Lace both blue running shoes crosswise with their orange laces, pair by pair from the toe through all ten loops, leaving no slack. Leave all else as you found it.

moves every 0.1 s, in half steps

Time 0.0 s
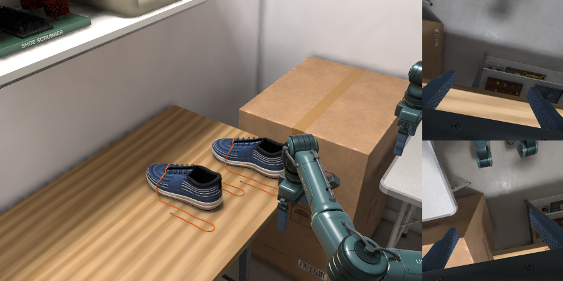C535 R634674488499600500439499421110e694632531 L550695440500600500440501420110e562652366

hold
R500496500 L500496500
R500484500e500484500 L500484500e500484500
R500468500e500466500 L500468500e500466500
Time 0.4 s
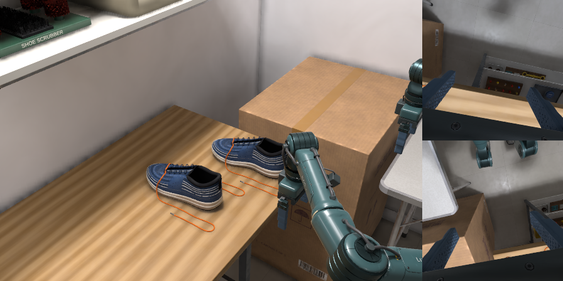C535 R634671488499600500439499421110e694631531 L550692440500600500440501420110e562651366

R500454500e500456500 L500454500e500456500
R500446500e500454498 L500446500e500454502
R500450500e500456498 L500448500e500456502
R500458498e500458500 L500458500e500458500
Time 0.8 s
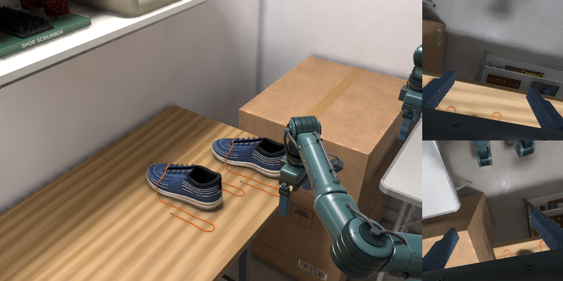C535 R634660488499600500439499421110e694621531 L550681440500600500439501420110e562641366

R500460500e500458500 L500460500e500458500
R500460500e500458500 L500460500e500458500
R500458500e500458500 L500458500e500458500
R500458500e500460500 L500460500e500458500
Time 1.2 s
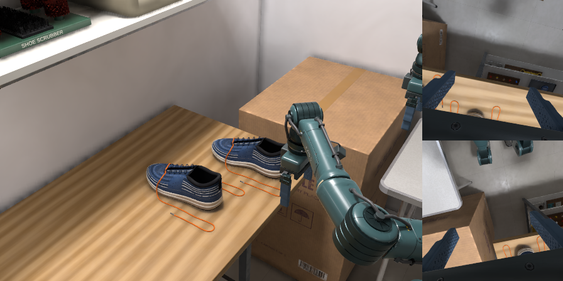C535 R634651488499600500439499421110e694612531 L550672440500600500440500420110e562632366

R500466500e500462502 L500466500e500462500
R500480500e499470504 L500480500e498470498
hold
hold
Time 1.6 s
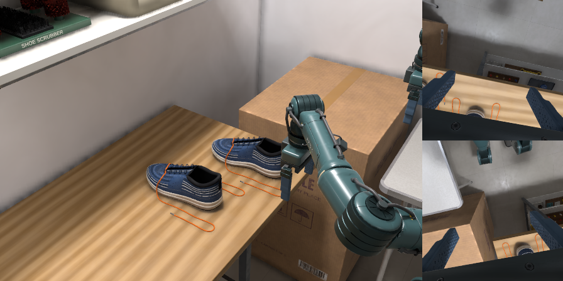C535 R634648488499600500439499421110e694606532 L550669440500600500440501420110e562625366

hold
hold
hold
hold
R496500497498502502500
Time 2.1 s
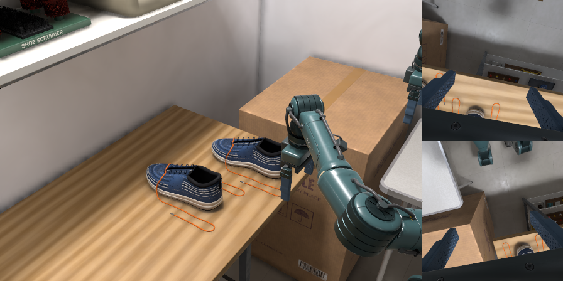C535 R634648488499600500439499421110e694606532 L550669440500600500440501420110e562626366

R491502492493504503500
R486502485489506502500
R481504480483510503500
R474504475479514506500
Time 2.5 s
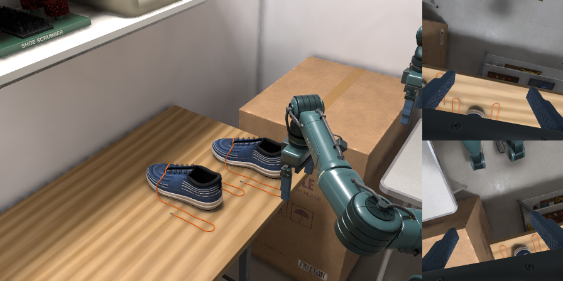C535 R632648485497600492436492424110e693607532 L550669440500600500440501420110e562626366

R467502469472518507500
R462500464466522506500
R456496461462526507500e485532514
R451492458458528506500
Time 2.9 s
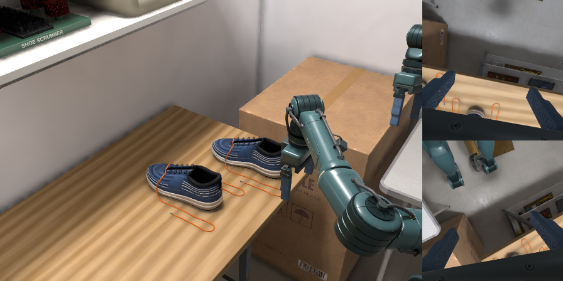C535 R623648478489595470425472439110e691612534 L550669440500600500440501420110e562626366

R443486459452532505500
R436478462447538502500
R429472466441542499500e483546513
R423466476436546496500e485556516
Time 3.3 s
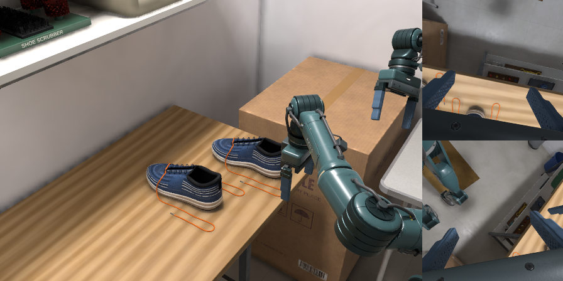C535 R610644470476577441414455476110e687620537 L550669440500600500440501420110e562626366

R417458489430550493500e487556514
R409452506425554490500e490556512
R404452525421556487500e494564513
R401456551415558484500e496568511
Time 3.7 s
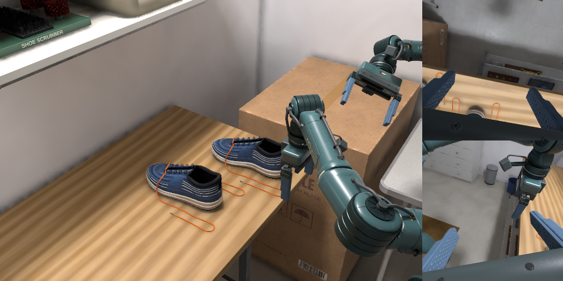C535 R591634470452540422413465535110e684633540 L550669440500600500439501420110e562626366

R400462577410560481500e497568508
R399474603406560479500e499570506
R403488626406560481500e502568502
R413506642408562481500e500566498
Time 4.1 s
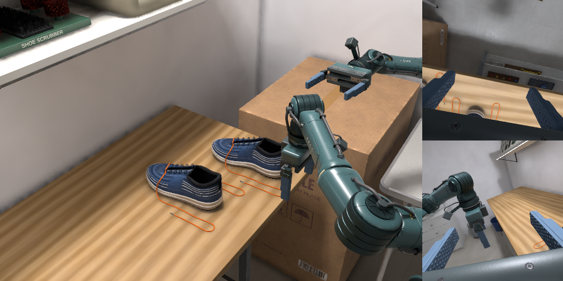C535 R570628491423499437437517576110e683647541 L550669440500600500440501420110e562625365

R425526653410562483500e503564496
R437538651417560487500
R449556645425560488500
R460564629435560488500
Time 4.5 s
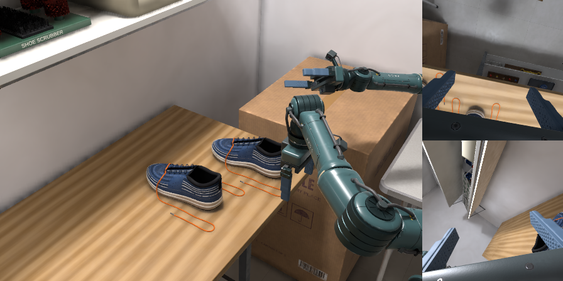C535 R555636524403483483476570567110e683658539 L550669440500600500440501420110e562626366

R471572613445558488500e484528489
R481576594454556483500e476522487
R489584579461556479500e470508488
R500586565469554472500e468500488
